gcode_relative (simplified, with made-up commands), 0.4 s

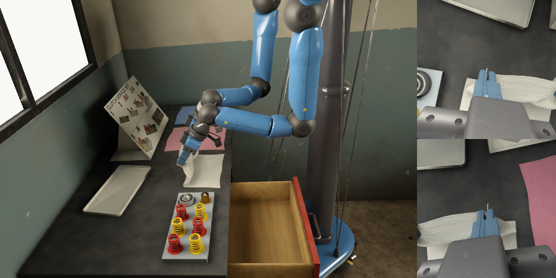R 482 15 900, 55 -10 -83, -17 -98 0, 3. L 504 150 897, 55 -10 -83, -17 -99 0, 3. Base. Camera 434 1205 1545, -3 -88 -48, -99 9 -9

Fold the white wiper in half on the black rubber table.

T1 G91 G1 X-24.5 Y4.5 Z-21.6 A0.0 B-1.9 C0.3 S4.6
T2 G91 G1 X-24.4 Y4.5 Z-20.6 A-0.1 B-1.8 C-0.3 S4.1
